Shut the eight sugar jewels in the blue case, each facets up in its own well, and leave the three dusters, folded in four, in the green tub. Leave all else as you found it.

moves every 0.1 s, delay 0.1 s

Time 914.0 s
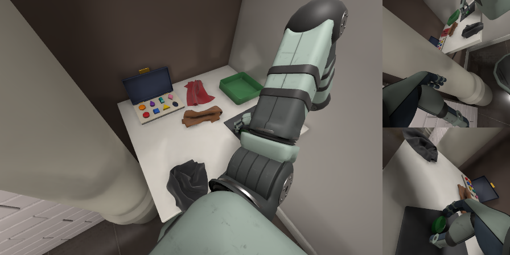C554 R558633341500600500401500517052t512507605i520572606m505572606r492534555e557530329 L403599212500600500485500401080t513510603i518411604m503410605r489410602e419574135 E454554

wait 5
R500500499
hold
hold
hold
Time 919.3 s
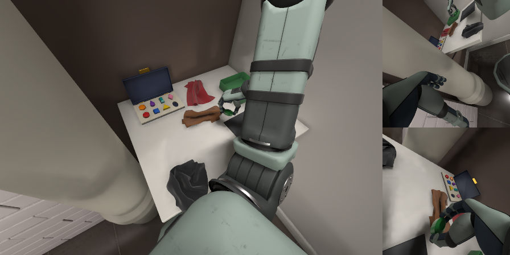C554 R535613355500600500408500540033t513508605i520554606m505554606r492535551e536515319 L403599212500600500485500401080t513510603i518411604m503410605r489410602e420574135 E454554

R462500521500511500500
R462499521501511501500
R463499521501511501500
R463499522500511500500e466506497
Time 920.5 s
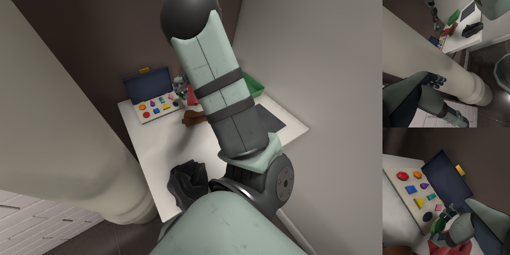C554 R486616383500600500437500578033t513508605i520554606m505554606r492535551e500522315 L403599212500600500485500401080t513510603i518411604m503410605r489410602e420574135 E454554

R484518510500505500500
R489518507501504500500
R494515504
R498513501500501501500
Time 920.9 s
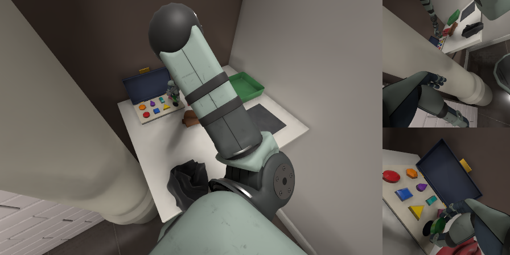C554 R478624387500600500443500582033t513508605i520554606m505554606r492535551e493529318 L403599211500600500485500401080t513510603i518411604m503410605r489410602e420574135 E454554

R501510500
R501507500500500500500
R501503500
hold
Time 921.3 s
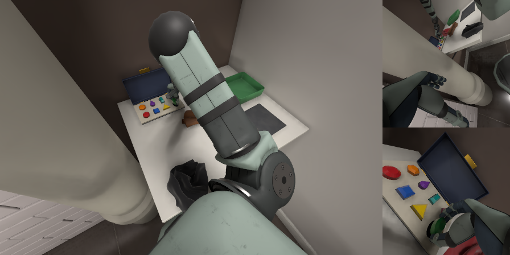C554 R478628387500600500444500583033t513508605i520554606m505554606r492535551e492532319 L403599211500600500485500401080t513510603i518411604m503410605r489410602e420574135 E454554

hold
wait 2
R502499500
hold
hold
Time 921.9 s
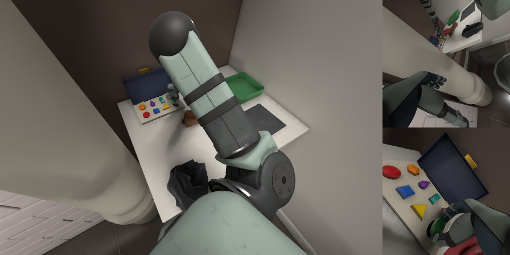C554 R478628387500600500443500582033t513508605i520554606m505554606r492535551e492532320 L403599212500600500485500401080t513510603i518411604m503410605r489410602e420574135 E454554

hold
R501501500
R501503501500501500500
R501505501
R501505501
R502504500500501500500
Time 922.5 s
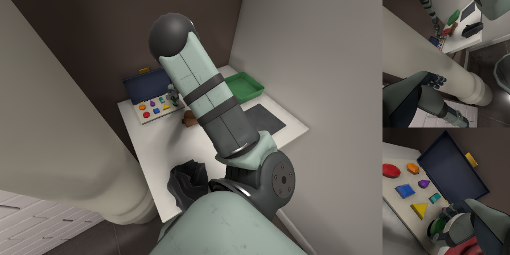C554 R478630387500600500444500583033t513508605i520554606m505554606r492535551e492533320 L403599212500600500485500401080t513510603i518411604m503410605r489410602e420574135 E454554

R502503500
R501502500
hold
hold
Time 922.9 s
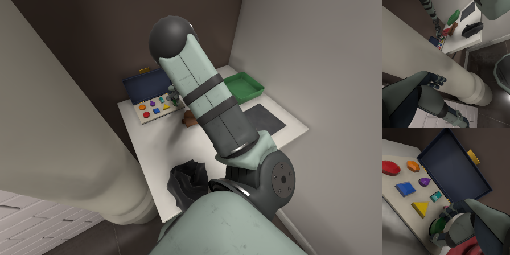C554 R478631388500600500445500583033t513508605i520554606m505554606r492535551e492534321 L403599212500600500485500401080t513510603i518411604m503410605r489410602e420574135 E454554

hold
R502500500
R502501500
R501501499
hold
R501501500
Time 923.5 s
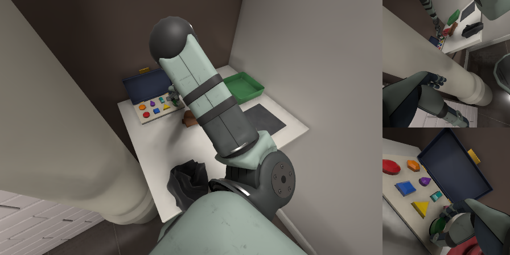C554 R478632388500600500445500583033t513508605i520554606m505554606r492535551e492534321 L403599212500600500485500401080t513510603i518411604m503410605r489410602e420574135 E454554

hold
hold
R501501499
hold
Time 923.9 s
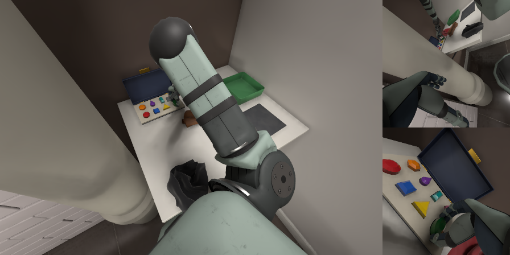C554 R478632388500600500445500583033t513508605i520554606m505554606r492535551e492535321 L403599212500600500485500401080t513510603i518411604m503410605r489410602e420574135 E454554

R501501500
hold
R501500500
hold
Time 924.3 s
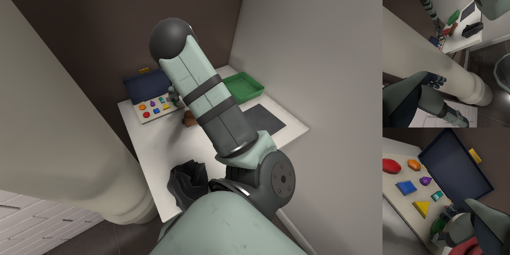C554 R478632388500600500445500583033t513508605i520554605m505554605r492535551e492535321 L403599212500600500485500401080t513510603i518411604m503410605r489410602e420574135 E454554

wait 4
Rt499501500i499500500m500499500
Rt498494500i500501500m500501500
hold
Rt499494500i500501500m501501500
Rt499495499i500501500
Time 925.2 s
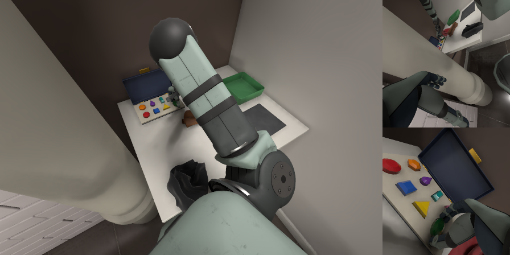C554 R478632388500600500445500583039t511503605i520555605m505554605r492535551e492535321 L403599212500600500485500401080t513510603i518411604m503410605r489410602e420574135 E454554

hold
Ri500501500m500501500
Ri500501500
hold
Rt500501500m499501500
hold
Ri501501500m500501500
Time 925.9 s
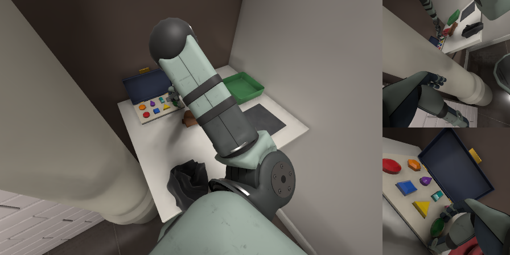C554 R478632388500600500445500583043t511500604i520556605m505555605r492535551e492535321 L403599212500600500485500401080t513510603i518411604m503410605r489410602e420574135 E454554

Rm500501500
R501499500
R501497500i500501500m500501500
R501494500i500502500m500501500
R502490499m499501500
R502487499t500501501m499501500
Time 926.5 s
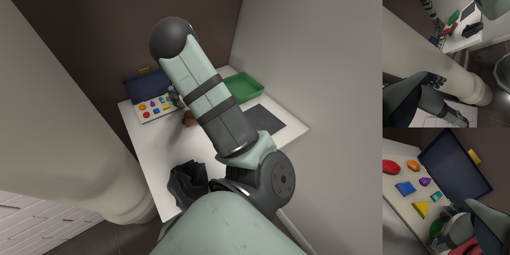C554 R478631388500600500445500583044t511500604i521557605m505557605r492535551e492534321 L403599212500600500485500401080t513510603i518411604m503410605r489410602e420574135 E454554

R501486500i500502500m499501500
R501487500t500501500m499501500
R501489500m499501500
R501492500i499502500m499501500
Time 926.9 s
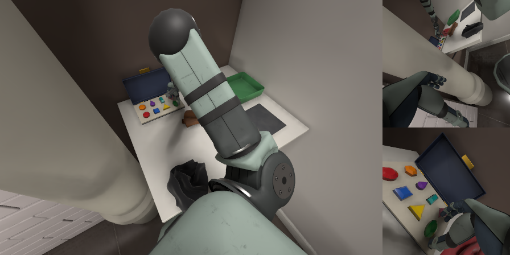C554 R478626388500600500445500583045t511501605i521559605m504558605r492535551e493531319 L403599212500600500485500401080t513510603i518411604m503410605r489410602e420574135 E454554

Rm500501500
Ri499502500m500501500
Rt500501500i499502500m500501500
Ri499502500m500501500
Rm500501500
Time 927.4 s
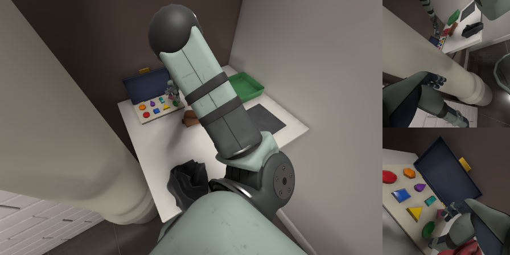C554 R478624388500600500445500583047t511501604i520563605m503560605r492535551e493530318 L403599212500600500485500401080t513510603i518411604m503410605r489410602e420574135 E454554

Rt500499501i499505501m500498498
Rt501495500i498511501m500486489
Rt501491500i496519500m501480475r500499502
Rt502491499i496518499m502482464r500499504
Rt501493499i496511498
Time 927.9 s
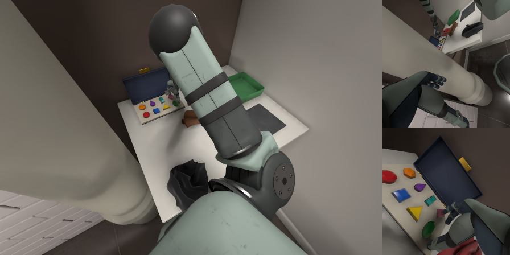C554 R478624388500600500445500583051t511497605i517575607m504545592r492534552e493530318 L403599212500600500485500401080t513510603i518411604m503410605r489410602e420574135 E454554

Ri497506498
Rm500499495r500500501
Rm500500496
hold
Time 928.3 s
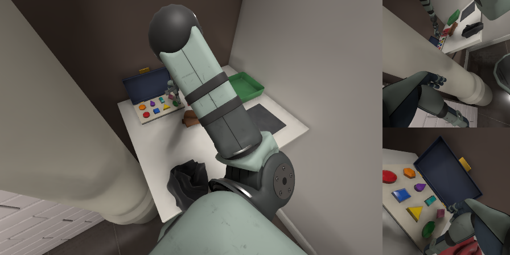C554 R478624388500600500445500583059t512490603i513587604m505537565r492534555e493530318 L403599212500600500485500401080t513510603i518411604m503410605r489410602e420574135 E454554

R501499500t500506501i500498501
R500498500501498500500t500509501i500495501
R500496500503496500500
R499494499504494499500i500496500
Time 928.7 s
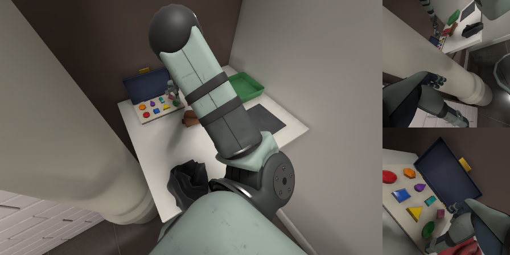C554 R478624388500600500444500583053t513495604i513586605m505537562r492534555e493529318 L403599212500600500485500401080t513510603i518411604m503410605r489410602e420574135 E454554

R498492499505493499500t500502501i500497501
R497490499507490499500t500505501i500494501m500500498r500500499
R496488499508488498500t500501500i500498500m500500501r500501500
R495488499508488498500t500499499m500500501r500500501
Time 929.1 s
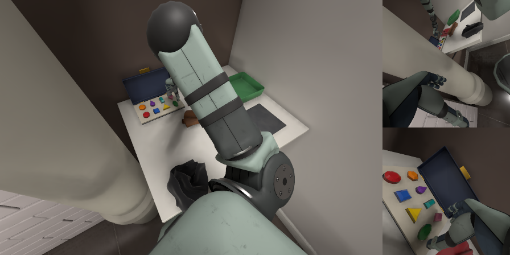C554 R477620388501600509435494576046t513500605i513580606m505537562r492534555e493528316 L403599212500600500485500401080t513510603i518411604m503410605r489410602e420574135 E454554

R496488499508488498500r500500501
R496488499508488499500
R497488499508488499500
R497488500508488498500
